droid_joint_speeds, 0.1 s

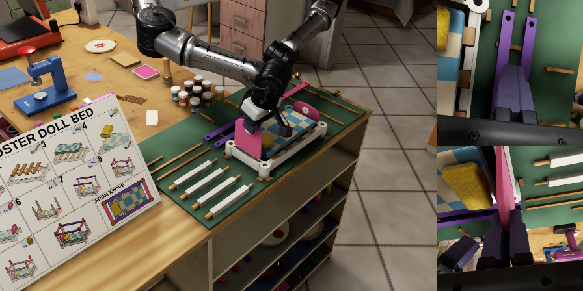R joints 80 26 -89 57 92 -100 23, 618 -240 159, -33 -5 -94, 14 -99 0, 5. L joints 75 7 -97 80 96 -46 -13, 494 -156 121, -9 -60 -79, -97 -12 21, 0. Torso joints 411. Base. Camera 1293 -849 817, -63 46 -63, 59 81 1

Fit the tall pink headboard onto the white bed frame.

[-0.07, -0.06, 0.01, -0.16, 0.02, 0.01, -0.11, 1.00, 0.00, 0.00, 0.00, 0.00, 0.00, 0.00, 0.00, 1.00, 0.000, 0.000, 0.000, 0.00]
